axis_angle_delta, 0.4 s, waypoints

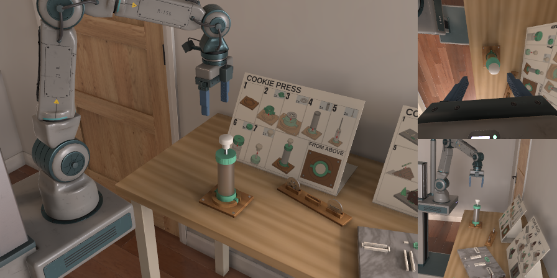R 409 -221 336, -1 0 -100, 99 15 -1, 83. Base. Camera -410 -952 887, 63 58 -52, 67 -74 -3

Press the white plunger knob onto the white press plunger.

position: -0.2 0.1 0.5; rotation: 0.44 0.90 -0.05 0.2
